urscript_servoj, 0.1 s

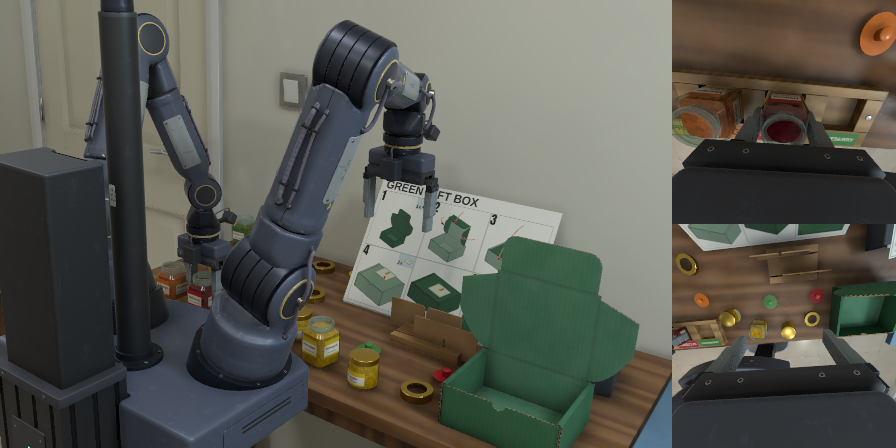R joints 1 5 13 103 -21 77 17, 383 -228 292, 0 0 -100, 0 -100 0, 110. L joints -20 28 -18 136 -33 22 36, 306 182 56, 0 0 -100, 1 -100 0, 58. Torso joints 540. Base. Camera -708 -857 686, 78 54 -31, 58 -81 4
servoj([0.0217, 0.0919, 0.2199, 1.7983, -0.3733, 1.3413, 0.3012]) # right
rq_move(0) # right
servoj([-0.3512, 0.4956, -0.3067, 2.3719, -0.5759, 0.3755, 0.6318]) # left
rq_move(121) # left
set_torso([0.540])
set_base([0.000, 0.000, 0.0000])

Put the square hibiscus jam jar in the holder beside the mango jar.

servoj([-0.3521, 0.4981, -0.3072, 2.3720, -0.5761, 0.3747, 0.6321]) # left
rq_move(89) # left
set_base([0.000, 0.000, -0.0001])
